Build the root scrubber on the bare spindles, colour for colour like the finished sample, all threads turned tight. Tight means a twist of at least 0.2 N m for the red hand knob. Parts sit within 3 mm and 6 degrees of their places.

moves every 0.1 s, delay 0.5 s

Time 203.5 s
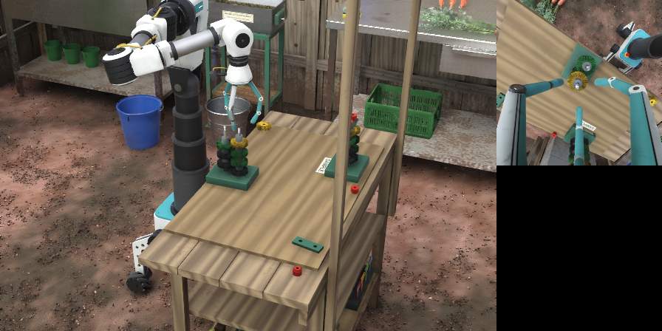C531 R491764770500600500537500593073t500457700i537521700m463522700e401711760

R524523557
R525524556
R524526556
R523526556
R520527556
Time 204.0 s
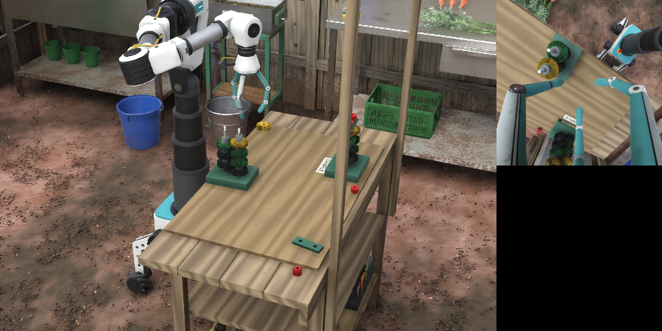C531 R498766793500600500537500593073t500457700i537521700m463522700e414711758

R518528557
R515529558e548518516
R511531558
R508532557
R503534556
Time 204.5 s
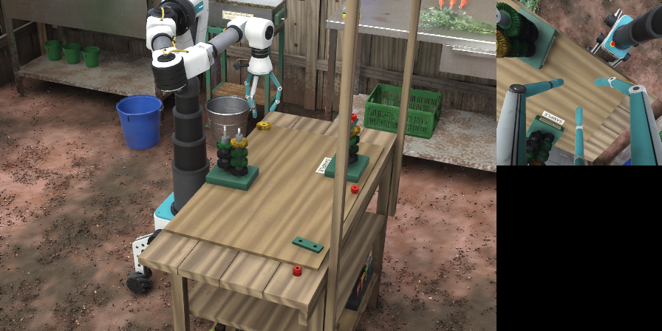C531 R509778817499600500537500593073t500457700i537521700m463522700e438716759

R500534555
R495535552
R493535547
R492530536
R494522526
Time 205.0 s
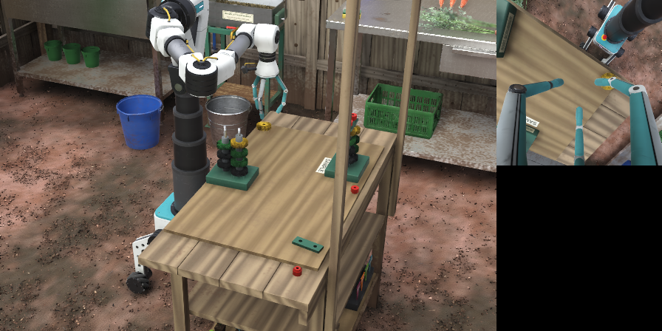C531 R515792842499600500537500593073t500457700i537521700m463522700e461724767

R496512514
R498505507
hold
hold
hold
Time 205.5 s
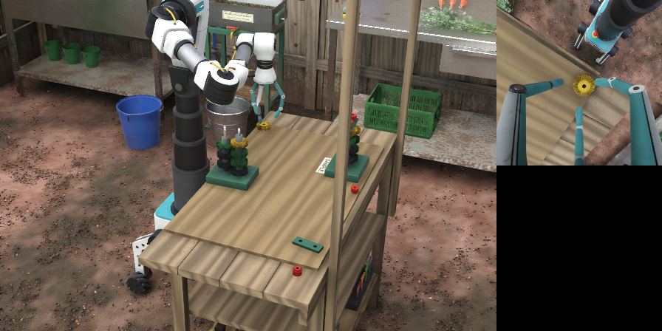C531 R514807862500600500537500593073t500457700i537521700m463522700e476737778

hold
hold
R500500501
hold
hold
R500499501
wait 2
R500508501
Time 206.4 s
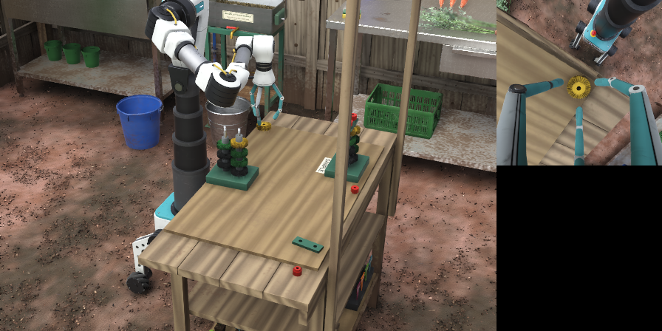C531 R513809864500600500537500593073t500457700i537521700m463522700e477740780

R500516501499499500500
R500521501
R500519502
R500512501
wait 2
R499500502
